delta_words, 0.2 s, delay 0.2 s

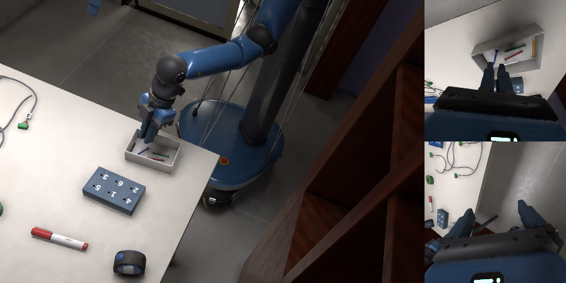R -253 683 1016, -32 87 -39, -17 35 92, 94. L -45 814 638, -21 96 -20, 68 0 -73, 12. Camera 884, 13 78 62, 99 -17 0

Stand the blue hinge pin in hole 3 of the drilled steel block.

R right 0 L down 22 tipaway 0
